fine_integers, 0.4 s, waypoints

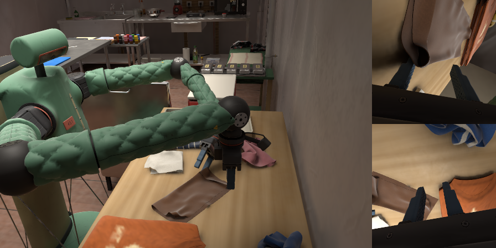R 838 -477 213, 0 0 -100, -1 -100 0, 30. L 736 -185 43, -41 -71 -58, -30 -49 82, 60. Base. Camera 799 -1165 746, -10 88 -46, 99 9 -4
83753,-47735,21299,31400,-129,64,3011,73552,-18489,4290,21205,-5827,-2975,5983,0,0,0

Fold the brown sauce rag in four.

83763,-47725,21296,31399,-127,62,3011,73917,-18117,3601,21204,-5826,-2978,2983,1,1,0
